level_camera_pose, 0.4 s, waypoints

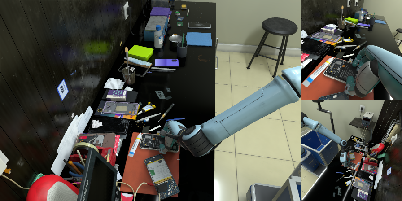R 12 792 573, -48 88 6, 13 1 99, 20, tips 19 29 129, 20 83 131, 8 52 88, -12 48 78, -26 46 71. Camera 801, -3 69 72, 100 4 0
R503698393452588506513501599020t500500500i500500500m500500500r500500500l500500500

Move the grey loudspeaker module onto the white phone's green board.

R488685397429566475478512597019t501501499i500499499
